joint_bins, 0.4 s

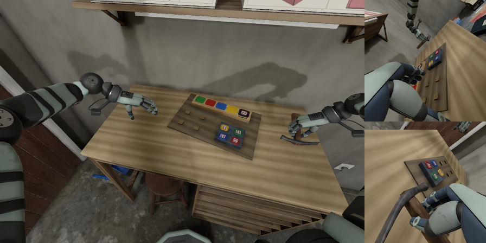R joints 136 59 -9 59 -11 -76 -108, 437 -536 88, 0 1 -100, 35 94 0, 16, tips 15 25 104, 16 54 106, 4 53 105, -10 51 102. L joints 116 20 24 62 -46 -58 -60, 566 82 163, -2 -28 -96, 10 96 -28, 81, tips 12 10 103, 18 -90 104, 3 -90 105, -11 -90 102. Torso joints 677. Base. Head -8 48. Camera 133 -13 589, 66 -9 -75, -14 -99 0

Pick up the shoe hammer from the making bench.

129 128 128 127 128 127 129 3 128 128 128 128 128 128 128 128 128 128 128 128 128 128 128 128 128 128 128 255 128 128 128 128 128 128 128 128 128 128 128 128 128 128 128 128 128 128
